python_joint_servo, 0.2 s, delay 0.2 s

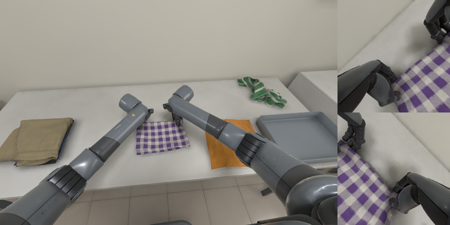R joints 42 22 -47 67 38 -74 35, 622 -115 828, -41 -4 -91, 91 9 -41, 0, tips 18 41 122, 24 57 125, 6 58 124, -13 51 121. L joints 36 15 -39 70 20 -71 37, 633 83 832, -25 3 -97, -97 8 25, 24, tips 17 -26 123, 25 -67 124, 6 -67 124, -14 -67 121. Torso joints 735. Base. Head -7 49. Camera 128 -9 1488, 66 -8 -75, -12 -99 0
right.servo_j([0.739, 0.391, -0.817, 1.173, 0.671, -1.288, 0.611])
right.gripper.move(0.000)
right.move_thumb(0.018, 0.041, 0.122)
right.move_index(0.024, 0.057, 0.125)
right.move_middle(0.006, 0.058, 0.124)
right.move_ring(-0.013, 0.051, 0.121)
left.servo_j([0.624, 0.262, -0.688, 1.226, 0.353, -1.236, 0.642])
left.gripper.move(0.024)
left.move_thumb(0.017, -0.026, 0.123)
left.move_index(0.025, -0.067, 0.124)
left.move_middle(0.006, -0.067, 0.124)
left.move_ring(-0.014, -0.067, 0.121)
torso.move(0.735)
base.move(0.000, 0.000, 0.000)
head.move(-0.119, 0.849)

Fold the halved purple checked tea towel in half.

right.move_thumb(0.021, 0.064, 0.112)
right.move_index(0.022, 0.040, 0.117)
right.move_middle(0.006, 0.050, 0.121)
left.servo_j([0.595, 0.288, -0.682, 1.318, 0.305, -1.237, 0.665])
left.gripper.move(0.033)
left.move_thumb(0.017, -0.021, 0.123)
left.move_index(0.025, -0.071, 0.124)
left.move_middle(0.006, -0.072, 0.125)
left.move_ring(-0.015, -0.072, 0.121)
